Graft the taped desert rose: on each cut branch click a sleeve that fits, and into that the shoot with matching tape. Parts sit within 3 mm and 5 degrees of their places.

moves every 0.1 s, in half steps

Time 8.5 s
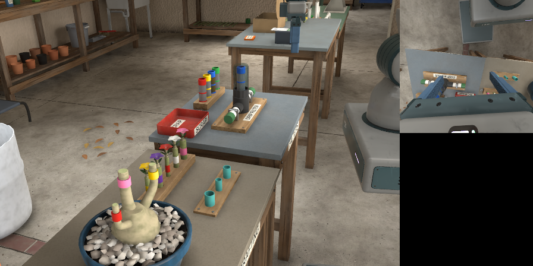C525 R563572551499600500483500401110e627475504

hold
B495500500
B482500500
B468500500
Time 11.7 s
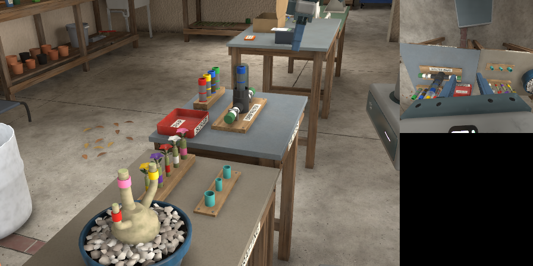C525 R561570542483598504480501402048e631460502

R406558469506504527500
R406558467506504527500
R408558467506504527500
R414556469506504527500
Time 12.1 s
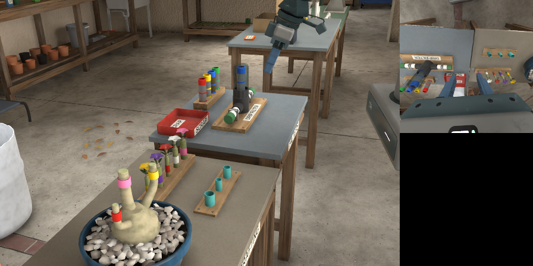C525 R539584534463592510477501403048e613463501

R436544475504502520500
R459530483505502512500
R469522486503502510500
R471522484501502510500
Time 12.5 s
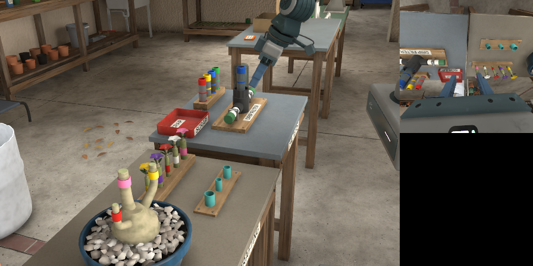C525 R530591530455588513475502403048e603466508

R469520488501502510500
R461530479503500514500
R447550464504502520500
R437566453504502524500e413576592
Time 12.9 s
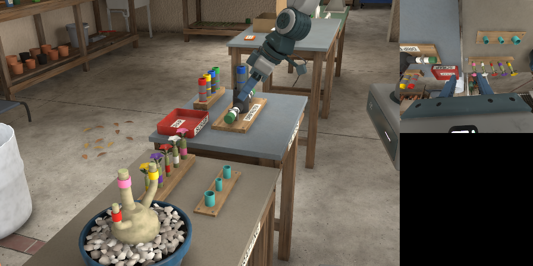C525 R521600525445582517473502404048e596473523

R442576445506502527500e396594578
R460582441506504529500
R481586438506504527500
R499588438504502522500
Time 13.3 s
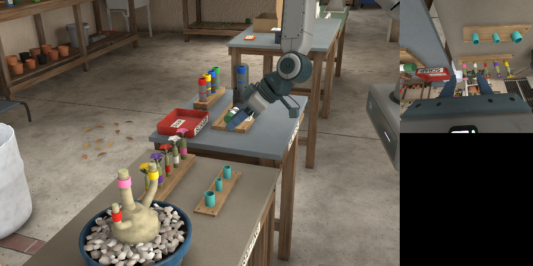C525 R513617513432570522470500405048e573495535

R517588439e406620499
R528580446502500504500e427604490
R531564460
R524544474
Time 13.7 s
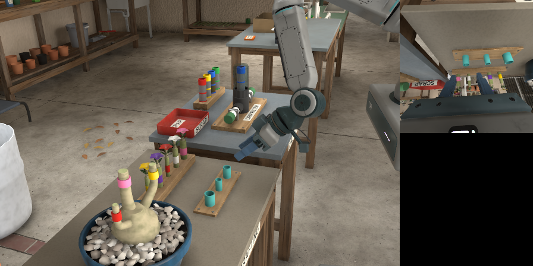C525 R518632503429567523470500405048e556516534

R511522489
R500508498
hold
hold
R500500500
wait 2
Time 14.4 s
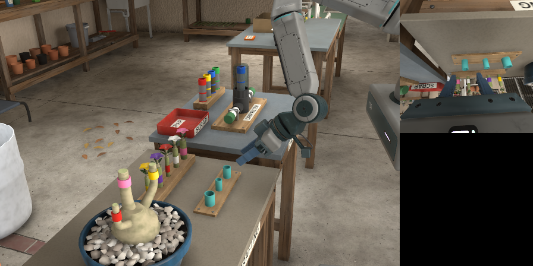C525 R519635502429567523470500405048e554520533

R485514507500500500486
R471530512
R461542517
R459544517
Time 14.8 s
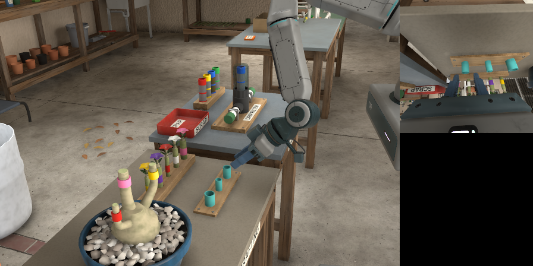C525 R515639504430567523470500405034e553524533

R463538515
R469528512e495528510
R484516505
hold
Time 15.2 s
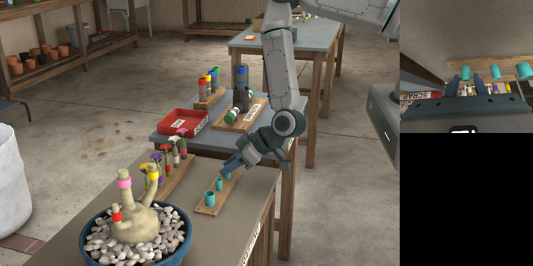C525 R507647507429567523470500405034e551530535

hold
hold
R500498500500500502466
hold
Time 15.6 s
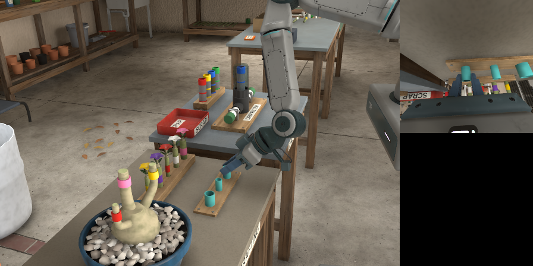C525 R508647506429567523470500405021e551530535

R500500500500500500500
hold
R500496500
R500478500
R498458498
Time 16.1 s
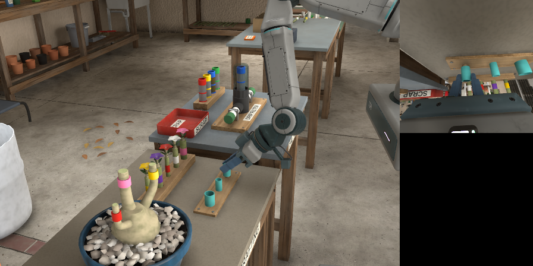C525 R507644506429567522470500405021e552528535

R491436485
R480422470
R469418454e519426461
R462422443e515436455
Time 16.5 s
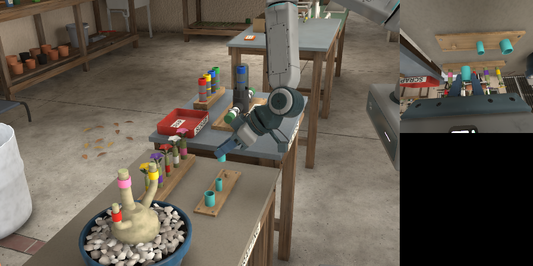C525 R503628499429567522470500405021e556514529

R459426437e514442449
R455430432e512448445
R453432428e510458445
R453436426e510466449
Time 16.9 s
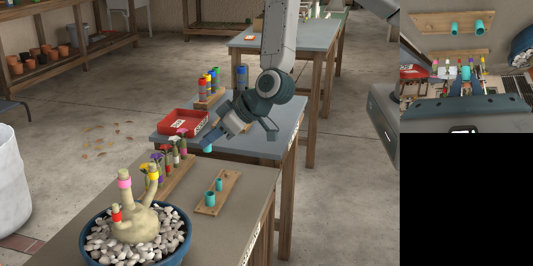C525 R493612484429567522470500405021e558503518

R453438426e508474450
R451440426e504480450
R450442424e500486452
R450446422e495496454
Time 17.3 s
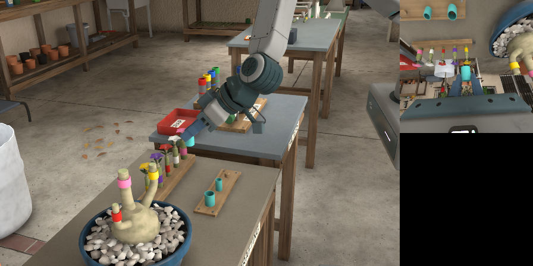C525 R483600468429567522470500405021e559498507

R448450420e494504453
R448452418e490512453
R448460418e484522451
R448468418e480530448
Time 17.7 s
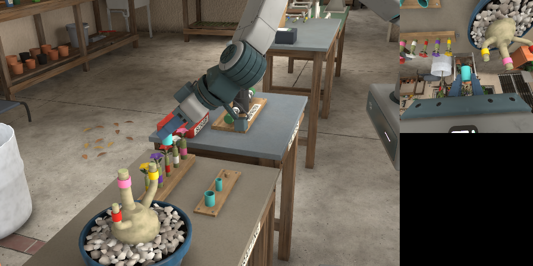C525 R472590450429567522470500405021e557501497

R455482428e480532452
R466494445e481532460
R480506472
R493514491
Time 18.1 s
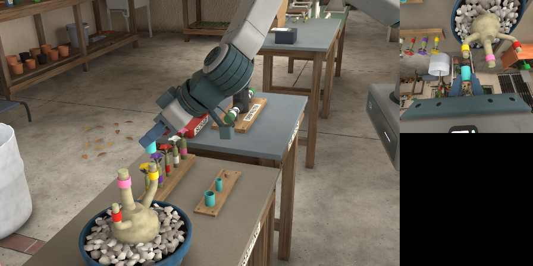C525 R466589441429567522470500405021e553507489

R500512500
R500506500
hold
hold
hold
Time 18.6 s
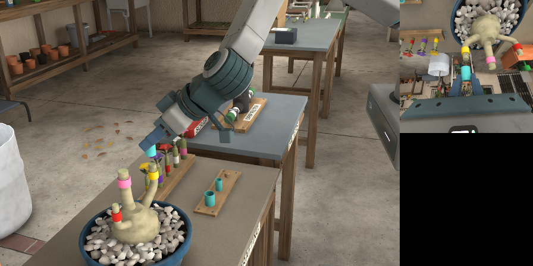C525 R466591441429567522470499405021e553508489

R502518496
R502534494
R500536496
R500524500
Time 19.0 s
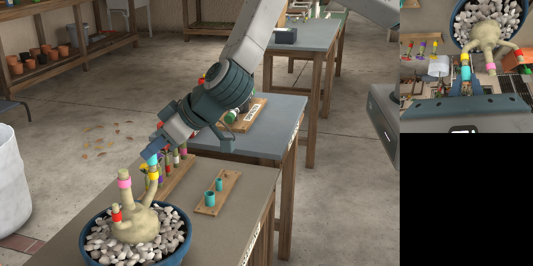C525 R466597440429567522470499405021e551511487

R500520500
R500526500
R500532500
R500532500
